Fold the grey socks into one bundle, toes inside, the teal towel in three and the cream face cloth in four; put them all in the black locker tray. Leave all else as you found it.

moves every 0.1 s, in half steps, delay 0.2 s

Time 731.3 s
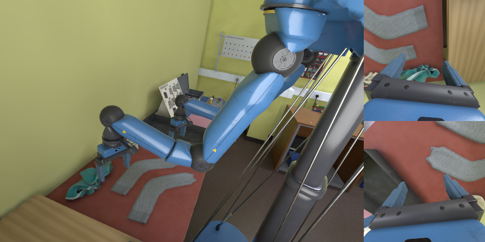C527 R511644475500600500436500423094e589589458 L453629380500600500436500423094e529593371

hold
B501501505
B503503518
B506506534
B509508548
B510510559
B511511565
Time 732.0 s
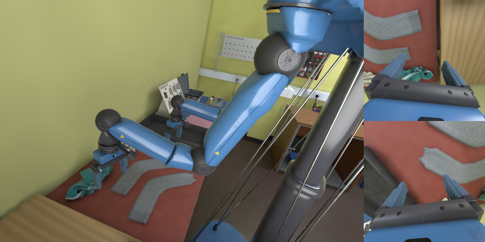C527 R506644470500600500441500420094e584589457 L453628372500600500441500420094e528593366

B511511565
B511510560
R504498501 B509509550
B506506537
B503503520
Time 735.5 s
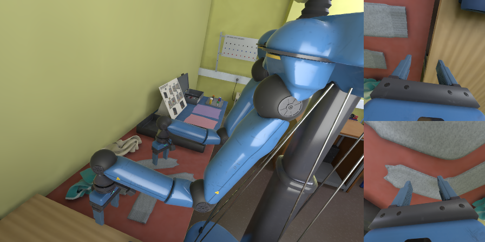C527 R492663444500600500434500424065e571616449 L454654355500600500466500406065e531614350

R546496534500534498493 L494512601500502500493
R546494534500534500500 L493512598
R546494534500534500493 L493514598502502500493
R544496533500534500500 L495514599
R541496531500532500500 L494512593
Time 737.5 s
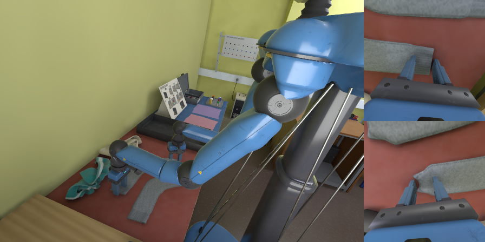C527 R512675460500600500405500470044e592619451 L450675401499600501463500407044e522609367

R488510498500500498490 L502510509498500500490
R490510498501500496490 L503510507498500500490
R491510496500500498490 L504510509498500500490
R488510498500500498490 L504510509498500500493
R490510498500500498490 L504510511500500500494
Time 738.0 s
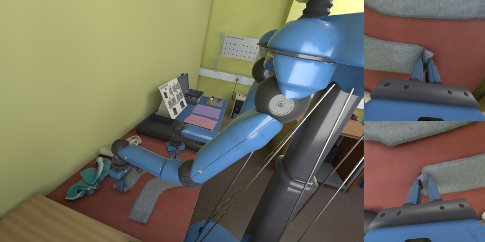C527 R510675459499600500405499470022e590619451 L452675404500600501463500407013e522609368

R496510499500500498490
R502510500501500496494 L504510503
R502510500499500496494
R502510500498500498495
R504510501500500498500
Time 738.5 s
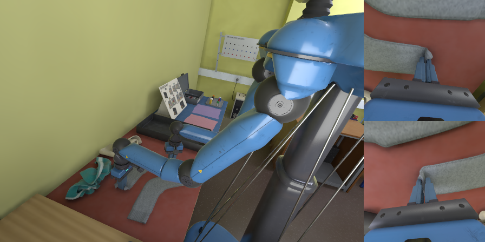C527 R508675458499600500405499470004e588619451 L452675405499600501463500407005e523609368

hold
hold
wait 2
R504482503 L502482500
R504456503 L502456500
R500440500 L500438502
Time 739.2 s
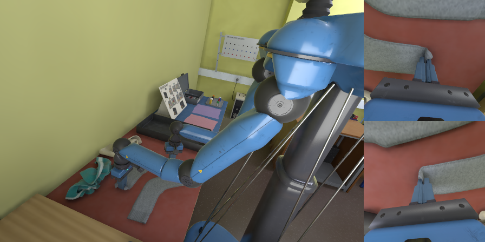C527 R508675458499600500405499470004e588619451 L452675405499600501463500407005e523609368

R500440498 L500440500
R500462498 L502464498
R500488500 L500488498
hold
hold
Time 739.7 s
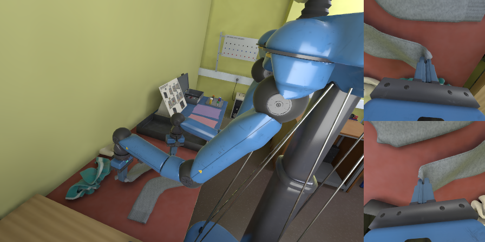C527 R508663458499600500405500470004e587619451 L452663406499600500463500407005e523609368

hold
hold
R520496471496498507500 L527498465509496496500
R540494443495494517500 L555496429516492493500
R549494430494494521500 L564494413520492494500
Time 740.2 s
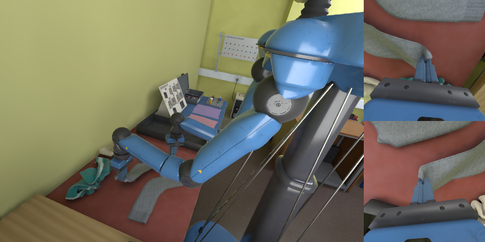C527 R508663458500600500405500470004e587619451 L452663405500600500463500407005e523609368

R550496432492494521500 L564494415522492494500
R547508438491494523500 L562506423522494490500
R546522444491496527500 L558522434524496491500
R544536452488498528500 L551536447529496489500
R543542460488500530500 L545544458531498490500
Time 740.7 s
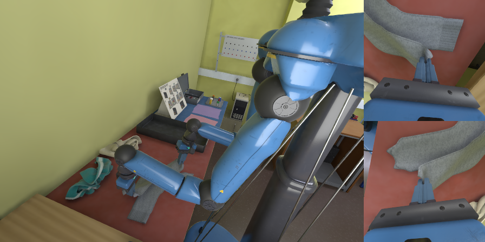C527 R520663441482598494408480466004e609618452 L468662384506598519470520407005e541617353

R537538467488500528500 L535540466526500491500
R529530475491500523500 L527530475520500492500
R515518487493500513500 L515516487511500496500
hold
L500500500500500500500
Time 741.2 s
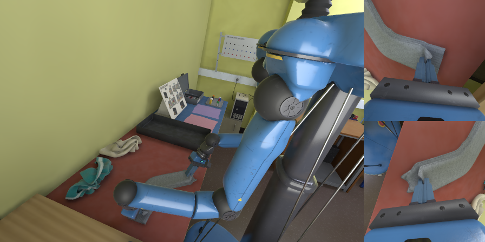C527 R531672431458589485416455468004e632611460 L480672373513589543474545415004e552619349

L500500500
hold
R502500500500500500510 L500500500500500500510
R506496501 L499496496
R510492502500500500525 L496492489500500500524
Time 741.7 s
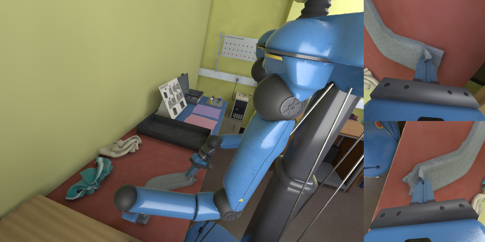C527 R531673430456588483417453469004e634610461 L480673373514588545474547415004e552619348

R511492504 L496492487
R511492504502500500536 L496492489500500500524
R509490504503500496500 L496490491496500501500
R507488504504500491518 L498488491491500502507
R505488503505500485500 L499488494485500505500
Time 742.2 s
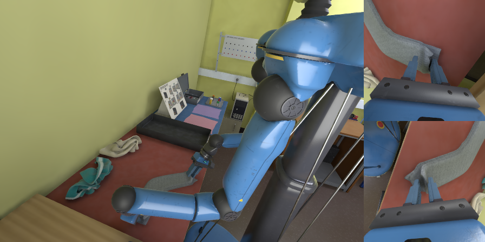C527 R534671431456588484417453469029e636609462 L479671370513588545474547416039e551619348

R504488501508500479505 L499486496478500508503
R502486500510500471500 L498486498472500509500
R502484500513500468504 L500486498467500510503
R502484500513500466500 L500484498465500509500
R502484500513500466500 L500484500467500510500
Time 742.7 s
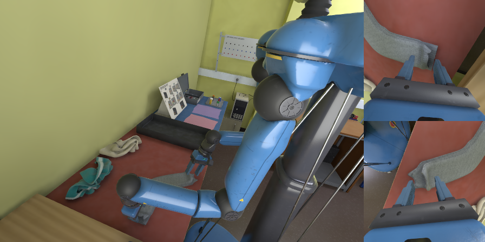C527 R535668432472595489411470466052e629612460 L479667369508595529472530409049e553619349

R500490500509500477500 L500490500480500506500
L500496500493500503500
hold
hold
hold
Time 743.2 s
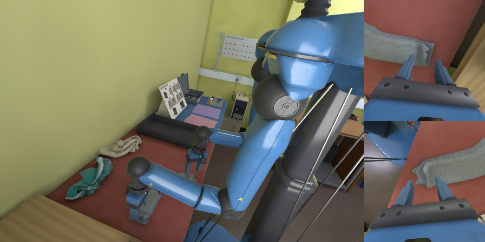C527 R535665432494600498407493465056e615617457 L479664369502600507471507405052e555619349

hold
R498514500 L500516500
R498528500500500500503 L500530502500500500504
R500534500 L502534502
R500534500500500500504 L502532500500500500506
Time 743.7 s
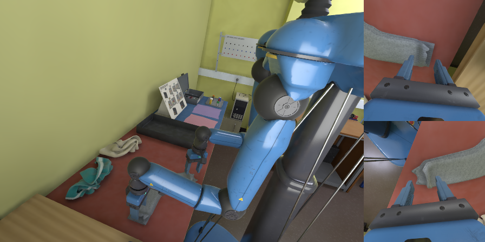C527 R535666432494600498407493465056e615617457 L479666369501600507471507405052e556619349

R500532498 L502532500
R498530498500500502485 L502530502500500500485
R495518497 L503520507
R489506496500502500470 L504506511500500500471
R483506495 L505506515
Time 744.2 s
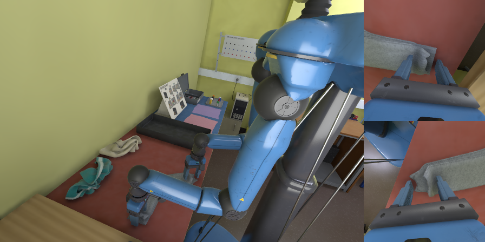C527 R535675432493600498407493465060e615617457 L479675369502600507471507405058e556619349

R479506492498500502460 L503506515500500500477
R477506491498500502462 L502506513
R485506495500500500464 L502508511498500500492
R489508496 L504508513500500500492
R492510498 L506510513500500498495
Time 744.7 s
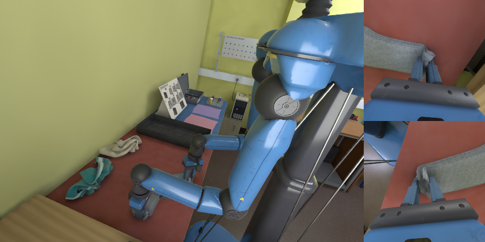C527 R532675430493600497407493465029e611617456 L480675373501600507471507405015e557619349

R494510499 L504510509
hold
hold
hold
hold
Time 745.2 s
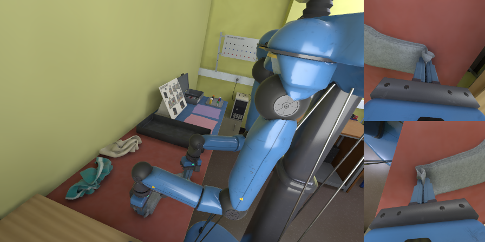C527 R529675429493600497407492465006e609618455 L481675375502600507471507405007e556619350

hold
hold
hold
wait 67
R498506502 L502508500502500498500
R492492500 L500506500513500494500
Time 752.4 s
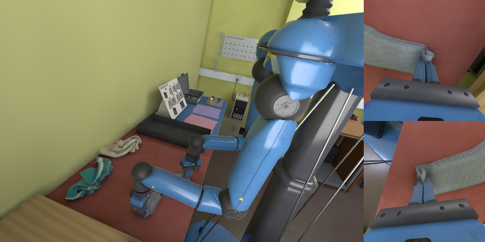C527 R529675429493600497407492465006e609618455 L481675375502600507470507405007e556619350

R486474497500500502500 L498500498526500491500
R485462495 L499496496535500489500
R485458493500500502500 L499492496535500489500
R479458492500496502500 L499490496531500490500
R472460488500492500500 L499490496526500493500
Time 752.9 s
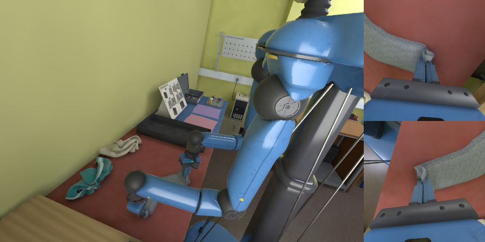C527 R526669428492600497407491465006e607618454 L481674375509596528472529409006e556619349

R458462486503484495500 L500494498519500496500
R447464479506478491500 L500498500511500496500
R442474474506472489500 L500500500505500497500
R441484470509468487500
R448500465513470486500 L500500500
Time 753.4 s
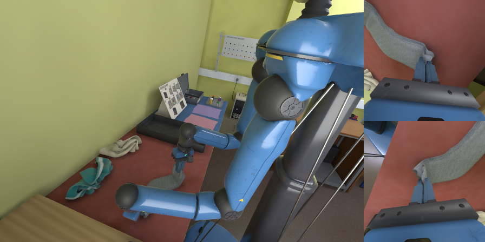C527 R515659424496600499412496452006e594619450 L481673374514589544474546415006e553619349

R455512460515472485500
R461522460515474485500
R465530462518478483500
R468534465520484482500
R472534468520490480500
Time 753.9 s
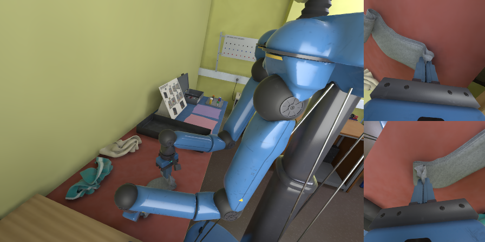C527 R502661414510599513429516431005e571615440 L481673374514588545474547416006e552619349

R477532473518496479500
R480530478516500479500
R487522485513500484500
R495510493507500493500
hold
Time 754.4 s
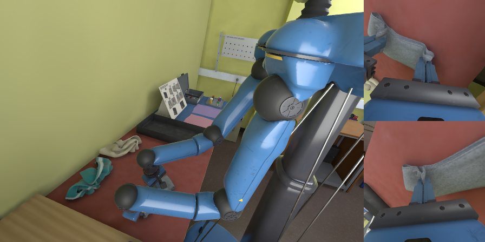C527 R496669407526592530439540432005e550603426 L481673374514588545474547415006e552619349

hold
hold
hold
hold
hold
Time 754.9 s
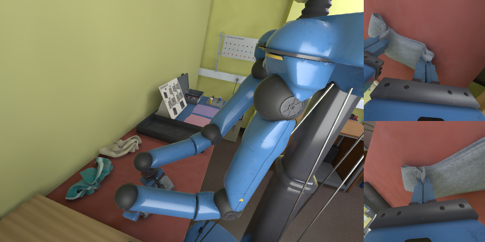C527 R495671406529590533440544433005e547600424 L481673374514588545474547415006e552619349

hold
R496498497500500500510
R493496493500500500516
R494494491
R493494493500498498526
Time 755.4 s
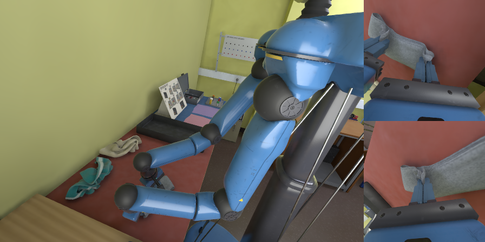C527 R494670405529590533440544433005e546600424 L481673374514588545474547416006e552619349

R493492493498498500500
R493490493497500504518
R495488495493502507500
R497482495488500510506
R498474498485500513500
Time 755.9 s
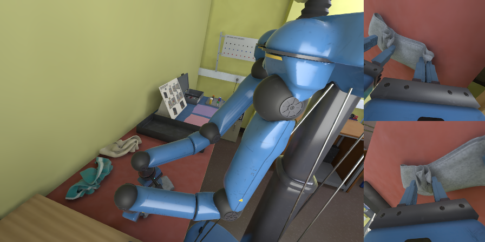C527 R493668403528591531439542432039e545598422 L481673374514588545474547416006e552619349

R500470500480500517505
R502466502478500520500
R504466503478500520500
R502480502487500512500
R500494500495500503500
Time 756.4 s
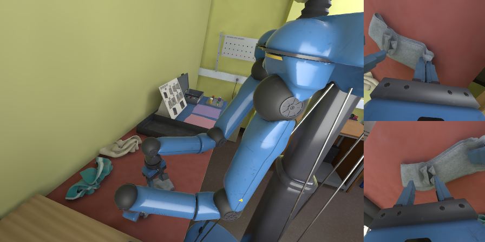C527 R492660403513598514435519427050e555607430 L481673374514588545474547416006e552619349

hold
hold
R517494540497500505508
R533488580492500511516
R540486598488500510500 L502496502
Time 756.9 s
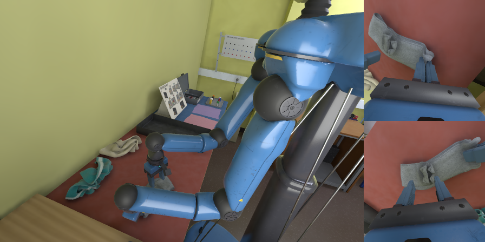C527 R492659403510599510434514426050e558609432 L481673374514588545474547416006e552619349

R538484597488500510524 L503494505498500502500
R534484596490500510500 L501490506493500503500
R526484595492500511507 L503486507489500504500
R521484598492500511500 L504480511485500505500
R519482600492500509507 L506476513483500505500
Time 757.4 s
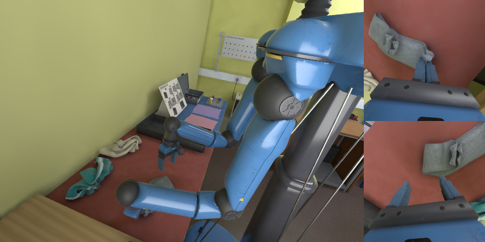C527 R502654430499600499433498425080e576617446 L481671375512590541473543414006e553619349

R517482599492500509500 L505472515480500506500
R515482599494500511505 L505470517478500506500
R513482598494500511500 L507468524478502508500
R509484598494500509500 L510468533480506510500
R506486595499500506500 L514466544481514513500
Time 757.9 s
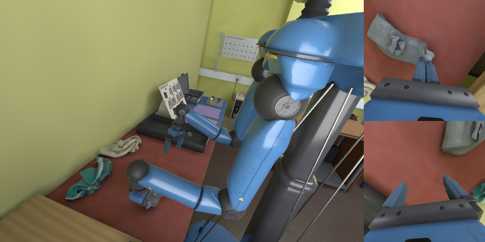C527 R507649457488599490435485426093e587619451 L482664379507597524471525408006e555619349

R502486590501500504500 L519462557483520513500
R501488580503500505500 L524466566483522513500
R499492567 L526476566481524515500
R497494546 L529490559479526512500
R499496526502500500500 L531504551477524512500
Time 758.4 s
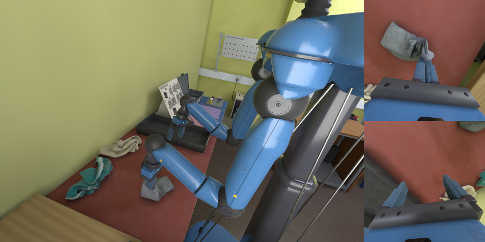C527 R508646481483598489436480426093e585618455 L487655394497600505455503411006e555619351

R500498512 L533518541478522510500
L533524537478520510500
L532528535477514512500
L530528534477510512500
L528530532479506512500
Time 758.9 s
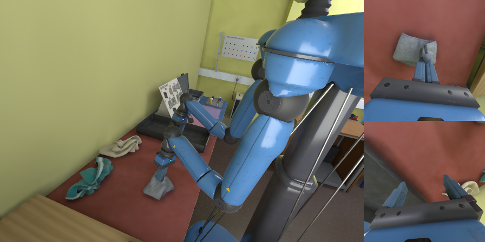C527 R508645486482598490436480426093e583618457 L496658407485598485438479424006e554619355

L527532530483504515500
L527532530482502517500
L526530525483500515500
L515518515490500508500
hold
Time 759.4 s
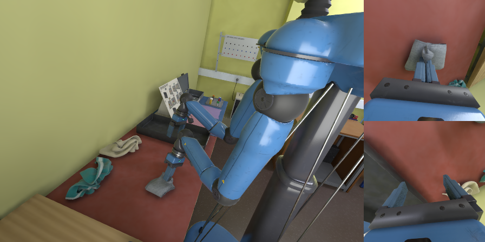C527 R508645486482598490436481426093e583618457 L503667415470590467440456433006e554618361

hold
hold
L500500500
L502500502500500500510
L505496505500500500507
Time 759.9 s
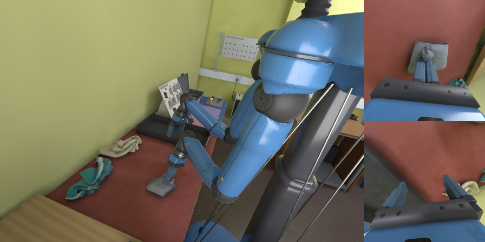C527 R508645486482598490436481426093e583618457 L504668416469588465441453434006e554618363

L507494507500500500519
L508492510
L508490510500500500520
L508486510504500499500
L509480508509500496526
